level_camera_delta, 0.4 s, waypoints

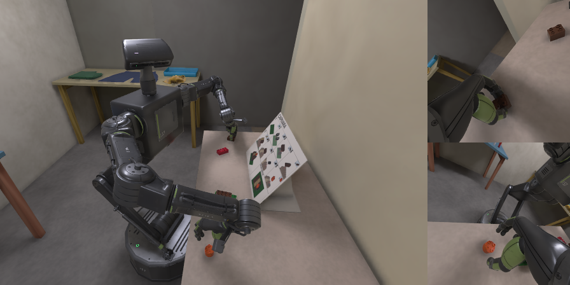R 2 624 400, -1 100 -1, -80 0 60, 62, tips 15 8 124, 23 86 125, 6 86 125, -10 40 66, -21 39 60. L 135 659 1144, 0 100 -1, -38 -1 -92, 27, tips 15 -24 124, 23 -67 125, 6 -66 125, -10 -40 64, -21 -39 58. Base. Camera 680, 1 52 85, 100 -2 0

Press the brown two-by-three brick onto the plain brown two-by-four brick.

R500500500t500500500i500500500m500500500r500500500l500500500 L500490500500500500484t502480494i499510497m499512496r500500495l500500497 B500500500
